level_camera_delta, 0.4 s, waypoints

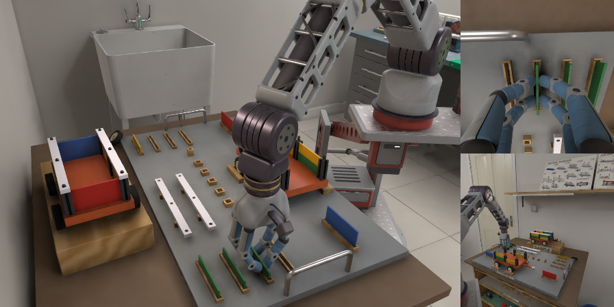R 54 505 528, 0 100 0, -91 0 -42, 2, tips 18 -8 147, 18 10 147, -18 9 147, -18 -9 147. Base. Camera 546, 0 48 87, 100 -1 0

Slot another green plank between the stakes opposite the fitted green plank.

R500486502500500500498t500523487i500467480m500468480r500532480
